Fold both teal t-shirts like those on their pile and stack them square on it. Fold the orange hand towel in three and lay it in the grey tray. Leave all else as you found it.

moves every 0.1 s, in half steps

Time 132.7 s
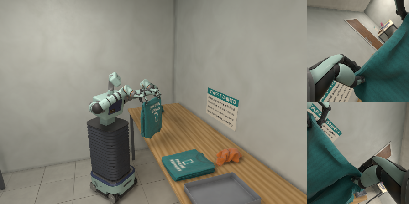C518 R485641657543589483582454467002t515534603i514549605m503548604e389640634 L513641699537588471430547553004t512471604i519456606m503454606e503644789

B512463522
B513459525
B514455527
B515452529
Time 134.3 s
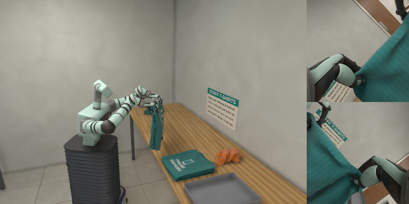C518 R507641604546589503588454505001t516535603i514549605m504547604e429641545 L516641653546588490414547519004t511471604i519457605m503454606e469644733

R498496501 B523431542
B522431542
B522431542
B523432541
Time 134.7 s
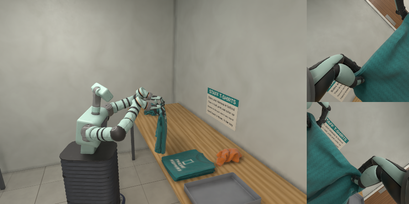C518 R518641591546589509587454516001t516534603i513549605m504547604e449640522 L520641641547588496412547508003t510471604i519457605m503454606e464644713

B522433540
B521434539
B521436539
B520438538
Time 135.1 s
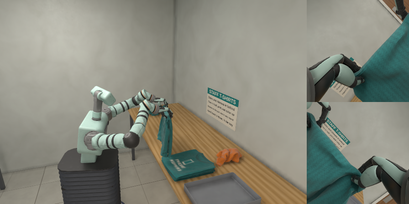C518 R530641579544589514584454527001t516534603i513549605m504547604e470640502 L526641629547588502412547497003t510471604i519457605m503454606e461644694

B519440536
B519442534
B518444533
B517447532
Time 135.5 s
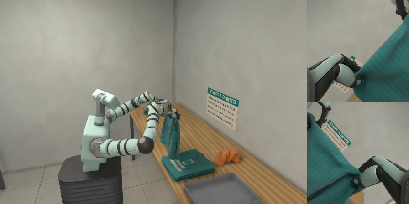C518 R542641571542589519581454536001t516534603i513549605m504547604e491640487 L532641620547588507413547488003t510471604i519457605m503454606e461644677

B516451530
B515454528
B513456526
B512460524
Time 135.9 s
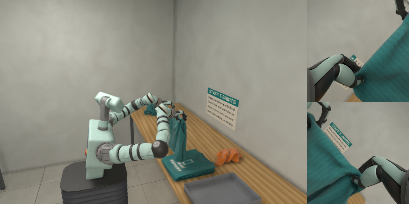C518 R552641565541589522578454542001t516534603i513549605m504547604e508640477 L538641613546588511414547480003t510471604i519457605m503454606e462644663

B511464521
B510468519
B509472517
B507476514
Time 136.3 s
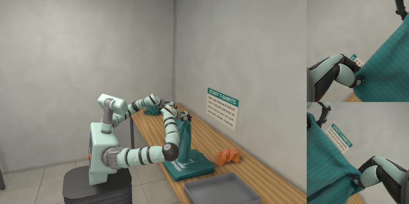C518 R559641561539589525575454547001t516534603i513549605m504547604e521640471 L542641608545588513415547475003t510471604i519457605m503454606e463644654

B506481512
B505485509
B503489506
B502493504
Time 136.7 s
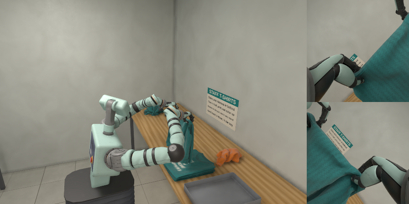C518 R562641560539589526574454549001t516535603i513549605m504547604e527640468 L544641606545588514416547473003t509471604i519457605m503454606e464644650

hold
hold
hold
hold
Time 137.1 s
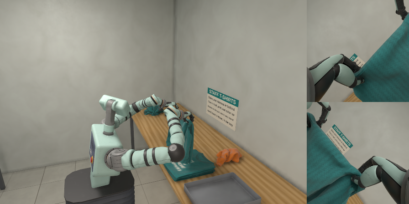C518 R562641560539589526574454549001t516534603i513549605m504547604e528640468 L544641607545588514416547473003t509471604i519457605m503454606e464644649

hold
hold
hold
hold
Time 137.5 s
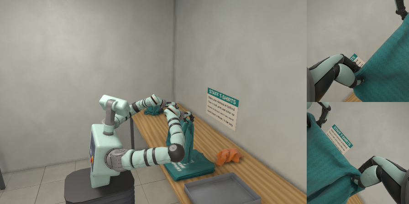C518 R562641560539589526574454549001t516534603i513549605m504547604e528640468 L544641607545588514416547473003t509471604i519457605m503454606e464644649

hold
hold
hold
hold
